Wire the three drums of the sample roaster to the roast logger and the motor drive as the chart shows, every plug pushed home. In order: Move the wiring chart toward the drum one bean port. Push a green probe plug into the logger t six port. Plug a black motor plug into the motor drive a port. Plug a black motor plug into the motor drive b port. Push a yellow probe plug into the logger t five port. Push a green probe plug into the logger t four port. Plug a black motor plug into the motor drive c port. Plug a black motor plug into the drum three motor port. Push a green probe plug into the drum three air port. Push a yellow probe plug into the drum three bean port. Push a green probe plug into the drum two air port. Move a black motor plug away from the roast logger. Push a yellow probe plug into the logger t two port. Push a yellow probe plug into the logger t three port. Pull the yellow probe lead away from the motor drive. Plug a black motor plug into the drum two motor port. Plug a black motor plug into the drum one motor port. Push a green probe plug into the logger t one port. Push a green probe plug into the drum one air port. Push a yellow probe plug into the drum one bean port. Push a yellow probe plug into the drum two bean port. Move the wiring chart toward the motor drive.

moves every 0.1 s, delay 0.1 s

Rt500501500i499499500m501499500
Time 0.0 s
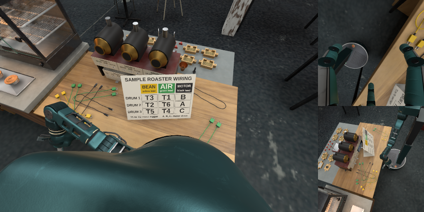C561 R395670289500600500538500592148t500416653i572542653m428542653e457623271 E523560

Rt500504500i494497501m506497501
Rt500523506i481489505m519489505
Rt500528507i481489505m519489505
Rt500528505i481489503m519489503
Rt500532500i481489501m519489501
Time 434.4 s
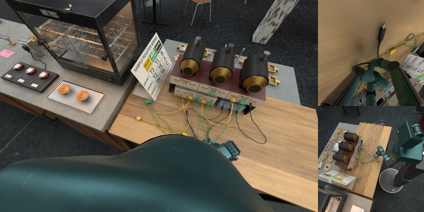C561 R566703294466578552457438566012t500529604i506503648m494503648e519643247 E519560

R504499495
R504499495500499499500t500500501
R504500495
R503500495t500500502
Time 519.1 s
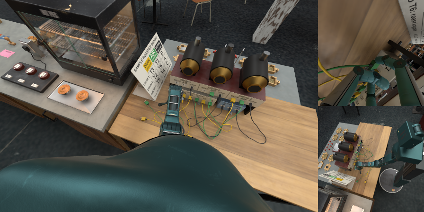C561 R530700374522578559526437573031t500530606i518510650m482510651e512629289 E519560

R501500504501501500500
R503501509503501500500
R504501512
R504501511
R503499508
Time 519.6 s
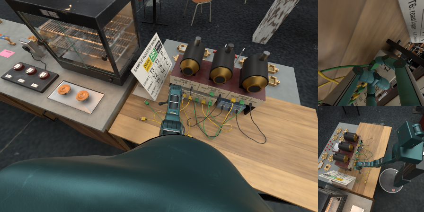C561 R532700378522576561527435571031t500530606i518510650m482510651e513627293 E519560

R502500505
R501500504
R501500504
R502499504
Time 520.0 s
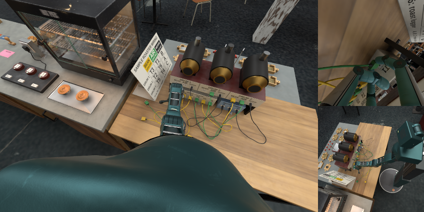C561 R532700380522576561527435571031t500530606i518510650m482510651e514624296 E519560

R502500503
R502499505
R502499506
R502499507
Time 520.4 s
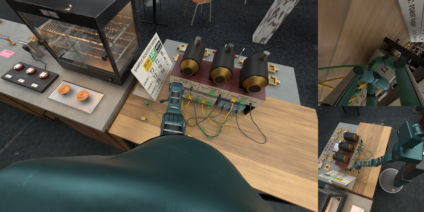C561 R533700382522576561527435571031t500530606i518510650m482510651e515622298 E519560

R503500508
R503500508
R503498509
R503498510
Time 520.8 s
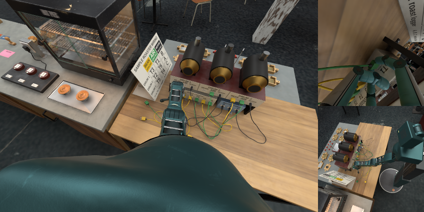C560 R534700383522576561527435572030t500530606i517510650m482510650e515620301 E519560

R504498511
R504498512
R505498513
hold
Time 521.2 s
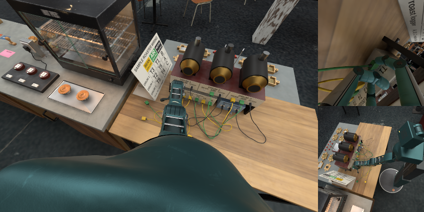C560 R534700385522577560527436572030t500530606i517510649m482510650e516616305 E519560

hold
R501498505
R500498501
R500498500
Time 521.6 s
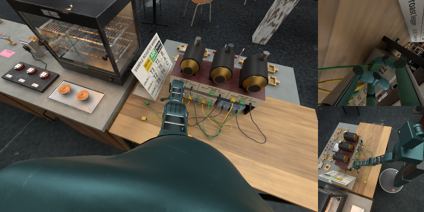C560 R534700384522576561527435571031t500530606i518510650m482510650e516619302 E519560

hold
hold
hold
Ri509505499m491505499
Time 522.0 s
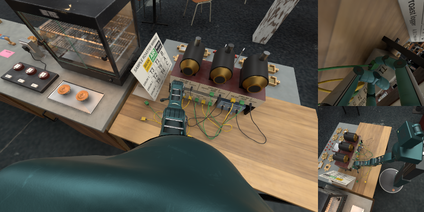C561 R534700383522576561527435571031t500530606i518510650m482510650e515620301 E519560

Ri507504498m493504498
Ri508504498m492504498
Ri507504500m493504500
Ri503502503m497502503
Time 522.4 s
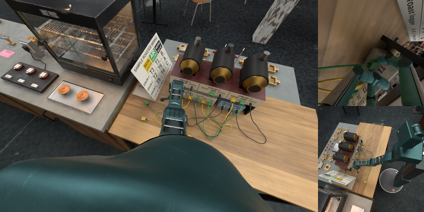C561 R534699384522576561527435571042t500530606i525514648m475514648e515619301 E519560

Ri500500503m500500503
Ri498499503m502499503
Rm504498503
Rm502499501
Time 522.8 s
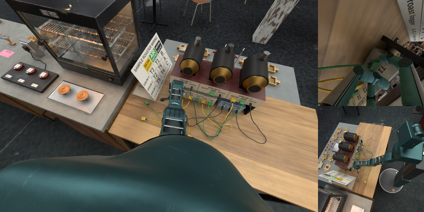C561 R534700384522576561527435571043t500530606i526515652m474515652e515619301 E519560

hold
hold
R500499499
R499497499m499500500
R499495498
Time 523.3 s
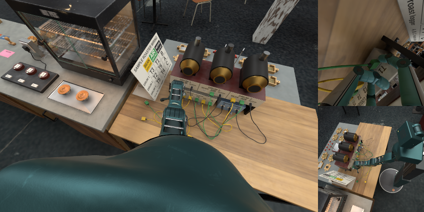C561 R534699383522576561527435571042t500530606i526515652m475514653e515620300 E519560

R498494498
R495493497500499500500
R492492498500497500500
R488493497500495499500
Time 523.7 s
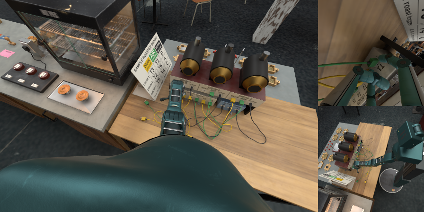C561 R532696383522576561526435571042t500530606i526515652m475514653e514623297 E519560

R484495496500493499500
R478496494500491500500
R472497492501488500500
R464499488502484500500
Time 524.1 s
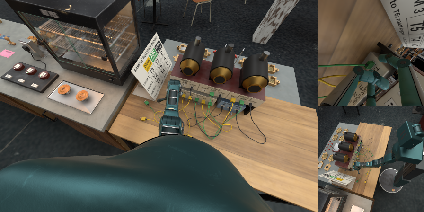C561 R523694380514576564516435574042t500530606i526515652m475515653e510628291 E519560

R455501485502480500500
R450503484502477500500
R448504484502476500500
R452505486502478500500
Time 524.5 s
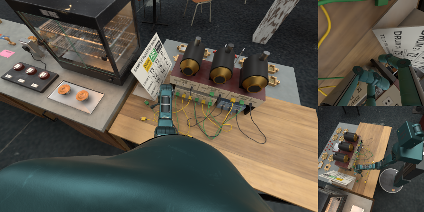C561 R502695374493574567492432573042t500530606i526515652m475515653e505634282 E519560

R457505489502481500500
R464504493501484501500
R470503496501487501500
R477503498501490501500
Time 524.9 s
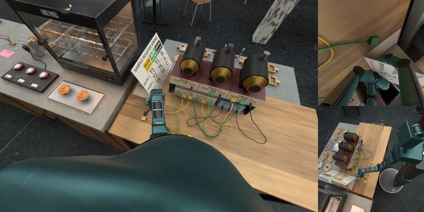C561 R487697370478573565476431569042t500530606i526515652m475515653e501635279 E519560

R483503499500492500500
R490501500500495500500
R495500500
R498500500500499500500
